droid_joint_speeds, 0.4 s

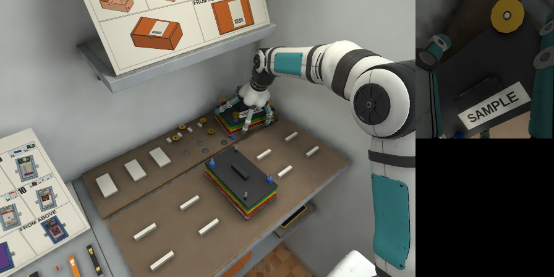R joints 22 29 86 4 48 167, 680 -240 67, 29 -6 -95, -94 19 -30, 152, tips 0 -84 147, 110 -36 132, 49 68 147, -50 68 147, -108 -35 133. Torso joints 534. Base. Camera 186 309 648, 57 -42 -70, -60 -80 -1

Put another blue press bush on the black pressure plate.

[-0.01, 0.16, -0.24, -0.06, 0.28, 0.05, 0.04, 0.000, 0.000, 0.000, 0.000, 0.000, 0.000, 0.000, 0.000, 0.000, 0.000, 0.000, 0.000, 0.009, 0.001, 0.008, 0.000, 0.000, 0.000, 0.000]
